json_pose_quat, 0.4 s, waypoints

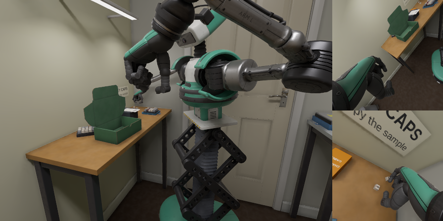R 322 -726 49, 1 0 -100, 77 -64 0, 17, tips 17 25 106, 17 69 107, 6 44 74, -10 40 66, -21 40 60. L 329 438 326, 1 0 -100, -65 76 -1, 16, tips 17 -25 107, 17 -69 108, 7 -43 74, -10 -40 66, -21 -39 60. Base. Camera 372 829 392, -19 -95 -26, -98 20 0
{"right": {"position": [0.322, -0.726, 0.049], "rotation": [0.001, 0.906, 0.423, 0.003], "gripper": 0.017, "thumb": [0.017, 0.025, 0.106], "index": [0.017, 0.069, 0.107], "middle": [0.006, 0.044, 0.074], "ring": [-0.010, 0.040, 0.066], "little": [-0.021, 0.040, 0.060]}, "left": {"position": [0.329, 0.438, 0.326], "rotation": [0.005, -0.345, 0.938, -0.001], "gripper": 0.016, "thumb": [0.017, -0.025, 0.107], "index": [0.017, -0.069, 0.108], "middle": [0.007, -0.043, 0.074], "ring": [-0.010, -0.040, 0.066], "little": [-0.021, -0.039, 0.060]}, "base": [0.000, 0.000, 0.000]}

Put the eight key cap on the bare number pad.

{"right": {"position": [0.323, -0.725, 0.031], "rotation": [0.000, 0.909, 0.416, 0.002]}, "left": {"index": [0.016, -0.070, 0.107], "little": [-0.022, -0.040, 0.059]}}
